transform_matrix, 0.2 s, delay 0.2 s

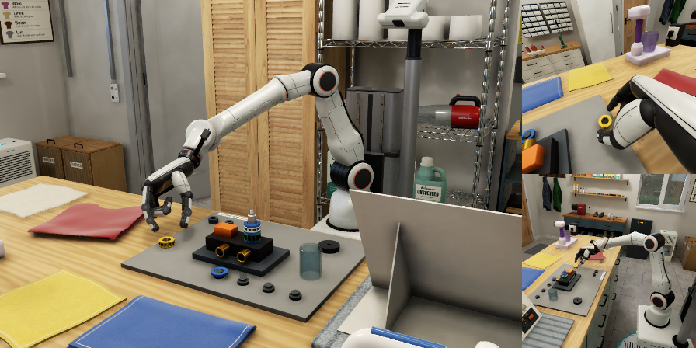R 716 -266 66, 46 46 -76, 71 -71 0, 31, tips 21 30 177, 22 103 178, 9 61 105, -14 57 94, -31 55 85. Base. Camera 1719 571 578, -84 -47 -29, -48 88 -2
matrix: 0.540 0.708 0.456 0.716 0.540 -0.707 0.457 -0.266 0.646 0.000 -0.764 0.066; gripper: 0.031; thumb: 0.021 0.030 0.177; index: 0.022 0.103 0.178; middle: 0.009 0.061 0.105; ring: -0.014 0.057 0.094; little: -0.031 0.055 0.085
base: 0.000 0.000 0.000

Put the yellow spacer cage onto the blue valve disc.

matrix: 0.541 0.704 0.460 0.734 0.538 -0.710 0.454 -0.265 0.646 0.001 -0.763 0.036; middle: 0.008 0.062 0.104; little: -0.030 0.055 0.085
